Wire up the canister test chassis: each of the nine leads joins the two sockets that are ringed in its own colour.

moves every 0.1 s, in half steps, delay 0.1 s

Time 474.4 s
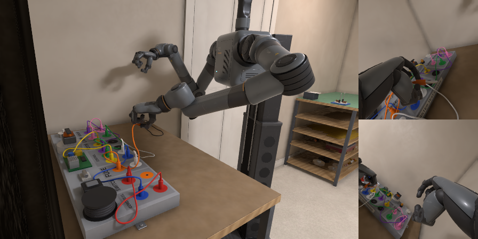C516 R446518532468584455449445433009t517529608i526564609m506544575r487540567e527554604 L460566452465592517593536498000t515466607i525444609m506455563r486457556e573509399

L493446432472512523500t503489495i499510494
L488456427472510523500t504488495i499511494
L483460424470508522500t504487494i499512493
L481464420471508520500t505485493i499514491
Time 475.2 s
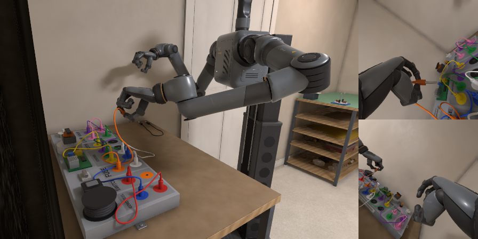C516 R446518532468584455449445433009t517529608i526564609m506544575r487540567e527554604 L452546419438578488576555466000t514465607i525445609m506455563r486457556e586508400

L494476421470504514500
L517494431471504513500
L543518449471504513500
L563538473471504513500
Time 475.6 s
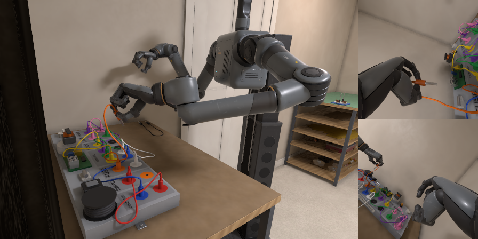C516 R446519532468584455449445433009t517529608i526564609m506544575r487540567e527554604 L453543403430566475569554452000t513465607i525445609m506455563r486457556e589517404

L570550496470504510500e559590579
L569558510469506509500e557586591
L561564512470506510500e543576594
L544572513471506508500e523568589
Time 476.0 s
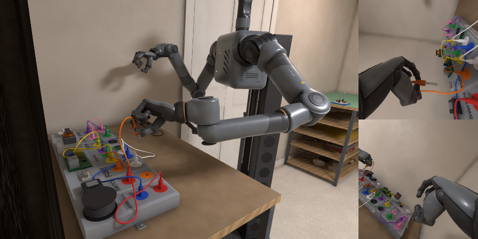C516 R446518532468584455449445433009t517529608i526564609m506544575r487540567e527554604 L467554402423553464562547438000t513465607i525445609m506455563r486457556e602535420

L526576511472506507500t507484492i499515490e502560581
L510568506481506505500t507486494i499513492e487548563
L502556504488504504500t506490496i499509495
L501536503t505492497i499508496
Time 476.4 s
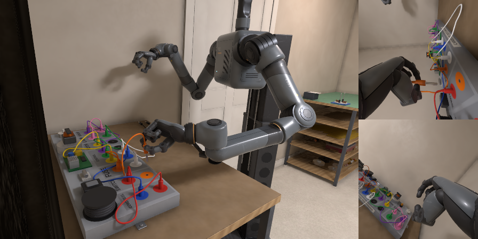C516 R446518532468584455449445433009t517529608i526564609m506544575r487540567e527554604 L472568403419542459557540428000t514466607i525445609m506455563r486457556e604548437

L502516501
hold
hold
hold
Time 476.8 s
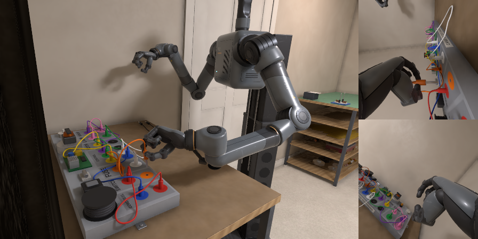C516 R446518532468584455449445433009t517529608i526564609m506544575r487540567e527554604 L472571404419541459556539427000t515466608i525444609m506455563r486457556e602551441

L500514504501500503500
L500528507
L501532506502500504500
L500524504501500506500
